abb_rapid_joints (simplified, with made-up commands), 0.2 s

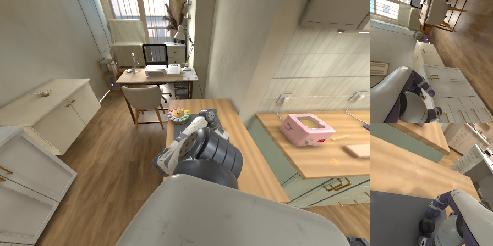R joints 33 15 102 103 -72 -93 67, 9 -614 26, 0 0 -100, -99 16 0, 45, tips 15 17 124, 24 76 125, 6 76 125, -10 40 66, -21 39 60. L joints 93 93 -80 125 99 -49 -48, 480 339 324, 55 15 -82, -35 93 -6, 12, tips 15 -28 125, 16 -66 126, 7 -43 74, -10 -40 66, -22 -39 59. Torso joints 782. Base. Head -73 42. Camera 75 -80 640, 22 -71 -67, -96 -29 0
T_ROB_R: MoveAbsJ [32.8,14.9,102.3,103.2,-71.9,-93.2,67.1], v10, fine, tool0;
T_ROB_R: g_MoveTo 44.8;
T_ROB_R: Set_thumb [15.0,16.6,124.2];
T_ROB_R: Set_index [23.6,76.5,125.2];
T_ROB_R: Set_middle [5.8,76.3,125.4];
T_ROB_R: Set_ring [-9.9,40.2,66.1];
T_ROB_R: Set_little [-21.4,39.3,60.0];
T_ROB_L: MoveAbsJ [93.1,92.8,-80.3,124.9,98.9,-48.7,-48.1], v10, fine, tool0;
T_ROB_L: g_MoveTo 11.7;
T_ROB_L: Set_thumb [15.4,-27.8,124.9];
T_ROB_L: Set_index [15.6,-66.2,125.7];
T_ROB_L: Set_middle [6.6,-42.9,73.9];
T_ROB_L: Set_ring [-10.1,-39.8,65.8];
T_ROB_L: Set_little [-21.5,-38.7,59.1];
Set_torso [781.5];
Set_base [0.0,0.0,0.0];
Set_head [-72.9,42.0];

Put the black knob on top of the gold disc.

T_ROB_R: g_MoveTo 39.1;
T_ROB_R: Set_thumb [15.0,21.6,124.2];
T_ROB_R: Set_index [23.6,71.5,125.2];
T_ROB_R: Set_middle [5.8,71.4,125.4];
T_ROB_R: Set_little [-21.2,39.3,60.1];
T_ROB_L: g_MoveTo 11.6;
T_ROB_L: Set_thumb [15.2,-27.3,124.8];
T_ROB_L: Set_index [15.5,-66.0,125.6];
T_ROB_L: Set_middle [6.6,-43.0,74.1];
T_ROB_L: Set_ring [-10.2,-39.6,65.2];
T_ROB_L: Set_little [-21.2,-38.7,59.1];
Set_head [-72.7,42.0];
